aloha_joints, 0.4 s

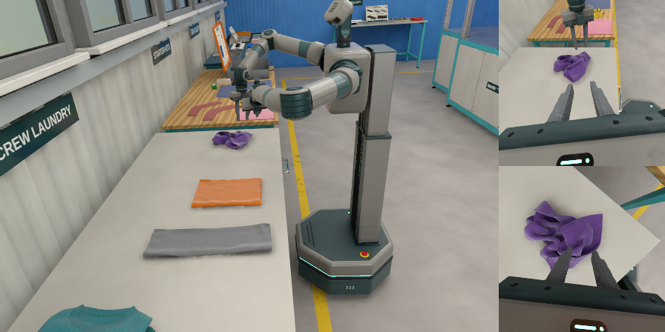R joints 107 43 -125 110 93 -63 126, 576 -252 931, 4 2 -100, -89 -46 -4, 45. L joints 96 60 -101 133 91 -32 -5, 499 87 1067, 20 -75 -63, -97 -25 0, 39. Torso joints 739. Base. Camera 398 1741 1632, 7 -89 -46, -100 -5 -6
[1.671, 1.039, -1.770, 2.314, 1.593, -0.564, -0.083, 0.31, 1.871, 0.747, -2.177, 1.925, 1.621, -1.092, 2.201, 0.35, 0.739, 0.000, 0.000, 0.000]

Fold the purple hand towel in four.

[1.670, 1.044, -1.769, 2.314, 1.599, -0.563, -0.092, 0.31, 1.872, 0.744, -2.176, 1.925, 1.621, -1.094, 2.205, 0.35, 0.739, 0.000, -0.075, 0.000]
